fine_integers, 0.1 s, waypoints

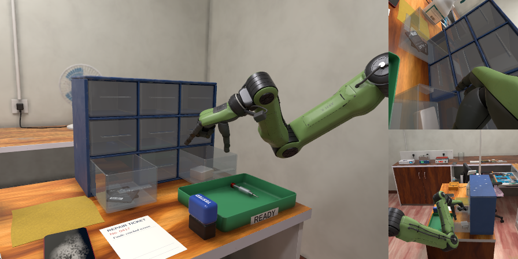R 473 -458 117, -13 -41 -90, 80 -58 14, 72, tips 15 -13 123, 15 106 124, 6 44 74, -10 40 66. Camera 932 127 280, -57 -81 -16, -82 57 4
47294,-45825,11734,25053,12288,-4398,7234,1507,-1255,12279,1490,10599,12352,615,4359,7395,-1018,4041,6570

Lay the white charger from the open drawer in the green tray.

47207,-45830,11515,24997,12355,-4327,6745,1507,-555,12479,1490,10299,12452,617,4360,7405,-1023,4078,6556
